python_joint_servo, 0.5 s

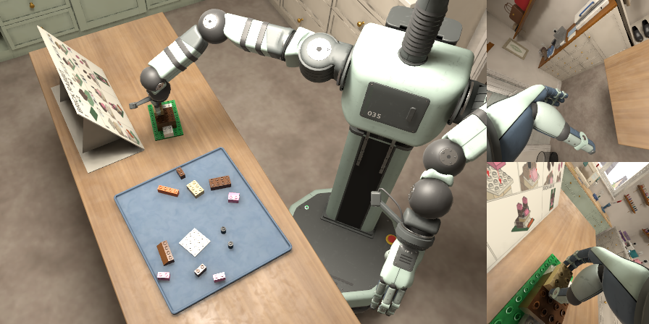R joints 67 96 78 70 74 19 29, 126 -712 68, 1 0 -100, -77 -63 0, 41, tips 12 10 104, 20 64 105, 5 65 105, -8 36 47. L joints 152 4 31 94 32 -22 -2, 571 93 390, 0 0 -100, -100 0 0, 81, tips 13 10 103, 18 -89 104, 3 -89 105, -11 -90 102. Torso joints 793. Base. Camera 996 -12 1280, -53 -23 -82, -41 91 0
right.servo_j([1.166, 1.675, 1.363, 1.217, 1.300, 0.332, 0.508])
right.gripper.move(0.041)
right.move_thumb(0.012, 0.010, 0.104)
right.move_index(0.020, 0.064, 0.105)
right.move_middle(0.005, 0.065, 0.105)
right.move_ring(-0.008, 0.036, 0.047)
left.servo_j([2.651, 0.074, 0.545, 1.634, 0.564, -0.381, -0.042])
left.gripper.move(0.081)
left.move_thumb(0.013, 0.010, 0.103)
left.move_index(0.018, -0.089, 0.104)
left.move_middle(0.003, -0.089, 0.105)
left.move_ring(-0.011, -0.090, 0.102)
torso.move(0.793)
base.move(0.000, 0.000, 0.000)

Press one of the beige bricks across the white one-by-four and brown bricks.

right.servo_j([1.147, 1.630, 1.327, 1.158, 1.251, 0.295, 0.500])
right.gripper.move(0.026)
right.move_thumb(0.015, 0.043, 0.095)
right.move_index(0.019, 0.047, 0.101)
right.move_middle(0.004, 0.048, 0.099)
right.move_ring(-0.008, 0.035, 0.047)
left.servo_j([2.646, 0.063, 0.548, 1.621, 0.567, -0.388, -0.040])
